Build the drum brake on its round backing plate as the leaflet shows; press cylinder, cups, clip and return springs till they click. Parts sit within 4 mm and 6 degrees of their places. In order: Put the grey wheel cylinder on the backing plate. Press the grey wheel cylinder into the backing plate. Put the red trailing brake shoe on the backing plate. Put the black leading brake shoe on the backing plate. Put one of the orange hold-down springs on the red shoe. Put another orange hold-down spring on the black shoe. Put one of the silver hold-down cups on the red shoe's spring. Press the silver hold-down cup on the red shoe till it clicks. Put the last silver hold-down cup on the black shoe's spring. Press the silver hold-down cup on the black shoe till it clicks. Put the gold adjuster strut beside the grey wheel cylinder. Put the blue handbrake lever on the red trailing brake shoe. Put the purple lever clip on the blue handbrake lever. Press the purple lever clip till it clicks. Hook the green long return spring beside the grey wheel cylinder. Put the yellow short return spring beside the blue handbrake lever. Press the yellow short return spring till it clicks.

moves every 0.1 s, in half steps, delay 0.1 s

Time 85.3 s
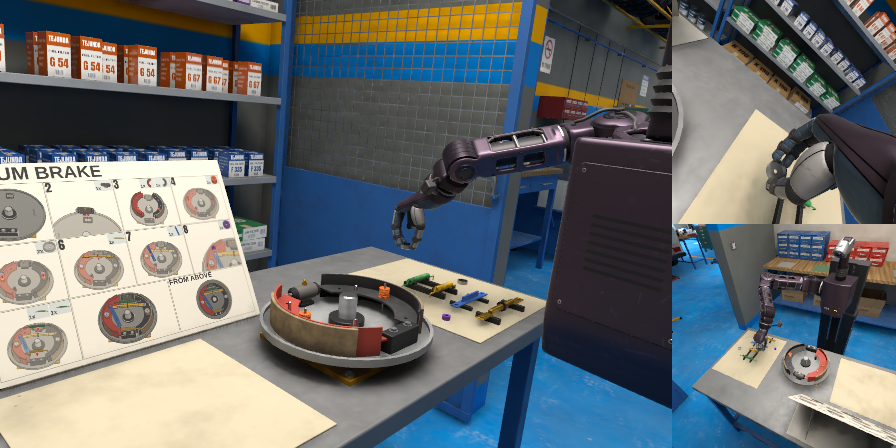C512 R539563504500600500434500575018t512523604i520553606m505554605r492536548l482535544e620502477

R439504400500494500500e437492500
R441504401500494500500e436490498
R440504402500494500500
R438502402498494499500
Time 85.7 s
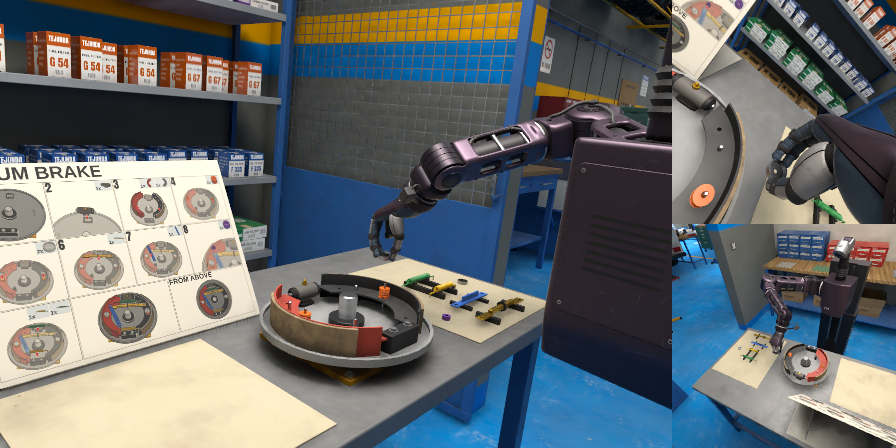C512 R527564484500600501432500573018t512523604i520553606m505554605r492536548l482535544e608500477

R440504402498494499500
R440504402500494500500e415496481
R438504402500494500500e410492472
R439504400e410498468
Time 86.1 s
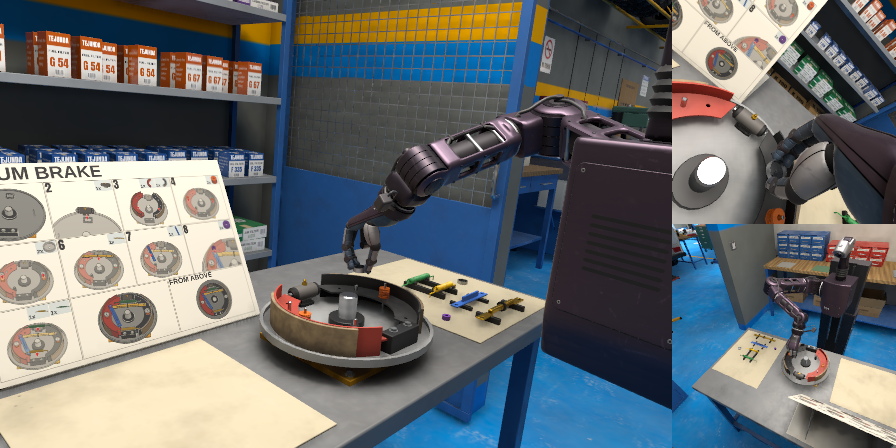C512 R515565465500600500429500570018t512523604i520553606m505554605r492536548l482535544e591499474

R441504401499496502500e411498459
R442502403499496502500e411482447
R445502411500496500500e417480443
R454506423500496500500e432494451
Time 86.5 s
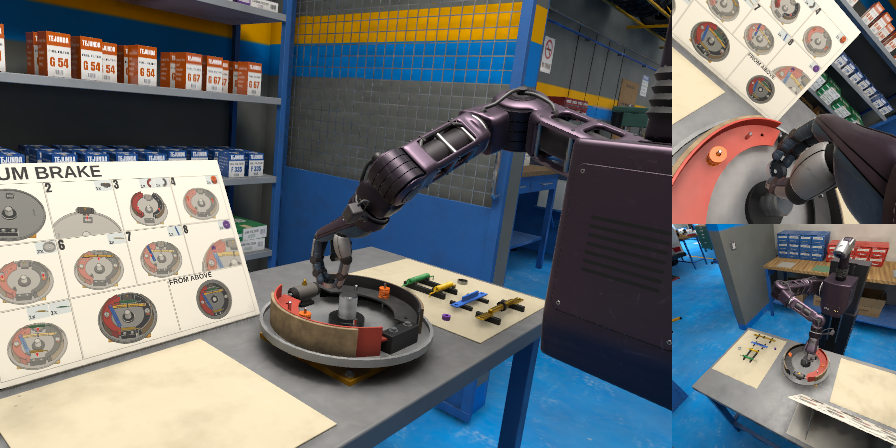C512 R502566445500600500427500568018t512523604i520553606m505554605r492536548l482535544e572497466

R469514449
R486520475
R496516494
hold
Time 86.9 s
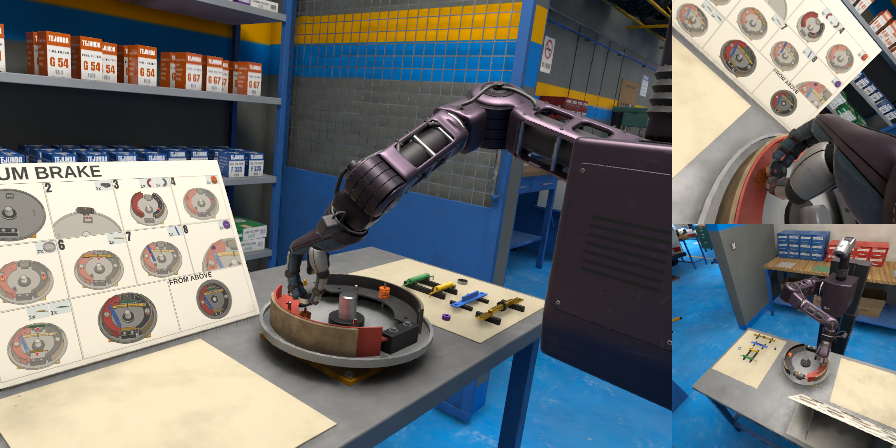C512 R496568434500600500426500567018t512523604i520553606m505554605r492536548l482535544e562498458

R501500498
hold
R501498498
hold
